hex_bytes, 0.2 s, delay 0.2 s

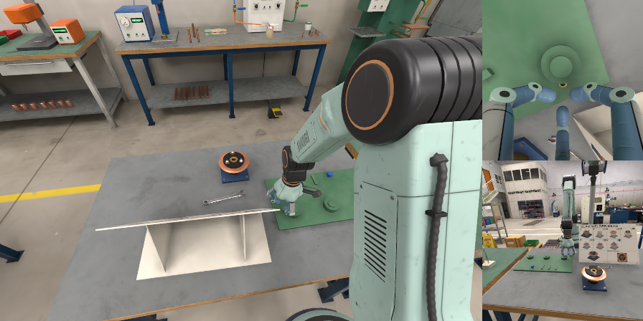R 157 646 384, 0 100 1, -75 0 -66, 22, tips 0 -19 133, 17 9 133, -16 9 132. Base. Camera 1551, 0 73 69, 100 0 0

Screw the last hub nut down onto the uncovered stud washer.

80080188B8027FE7ECD88800800800800800800800800800800800800
